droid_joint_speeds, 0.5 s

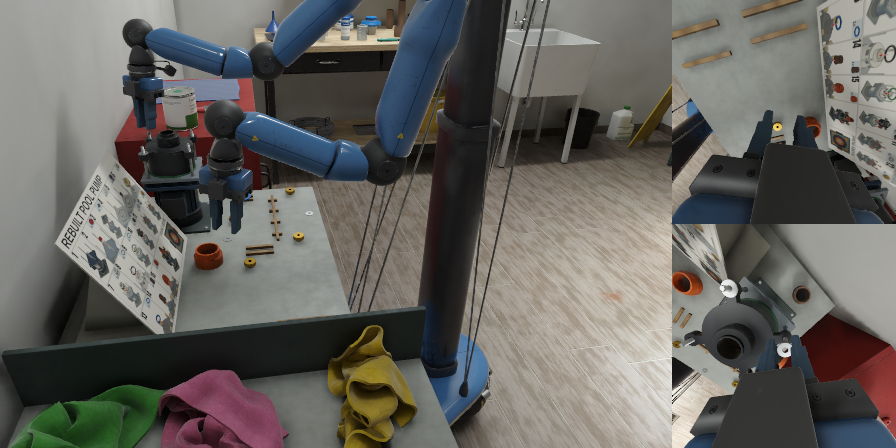R joints 8 41 68 6 -105 -58, 672 -274 271, 8 9 -99, 78 -62 0, 22. L joints -6 8 106 0 -110 68, 490 174 193, 8 0 -100, 88 -47 7, 32. Torso joints 768. Base. Camera 483 1106 724, -20 -84 -50, -97 23 1

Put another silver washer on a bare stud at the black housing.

[0.00, 0.00, -0.01, 0.00, 0.01, 0.00, 0.81, 0.00, 0.00, 0.00, 0.00, 0.00, 0.00, 0.66, 0.000, 0.000, 0.000, 0.000]
